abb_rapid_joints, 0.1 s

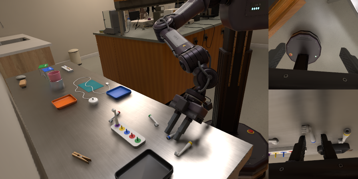R joints 49 53 -61 77 -45 -60 -46, 618 -464 16, 44 -56 -71, 79 62 0, 30. L joints 126 -15 -112 57 -84 46 158, 503 -99 296, 0 0 -100, 0 -100 0, 110. Torso joints 755. Camera 1079 -501 417, -88 -14 -45, -10 99 -11
T_ROB_R: MoveAbsJ [48.6,53.4,-61.2,77.3,-45.2,-60.1,-45.7], vmax, fine, tool0;
T_ROB_R: g_MoveTo 30.0;
T_ROB_L: MoveAbsJ [125.6,-14.6,-112.5,57.4,-83.9,45.5,157.5], vmax, fine, tool0;
T_ROB_L: g_MoveTo 110.0;
Set_torso [755.2];

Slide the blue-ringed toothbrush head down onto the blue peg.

T_ROB_R: MoveAbsJ [48.6,53.3,-61.2,77.1,-45.2,-59.9,-45.7], vmax, fine, tool0;
T_ROB_R: g_MoveTo 2.5;
T_ROB_L: MoveAbsJ [125.6,-14.8,-112.6,57.2,-83.9,45.6,157.4], vmax, fine, tool0;
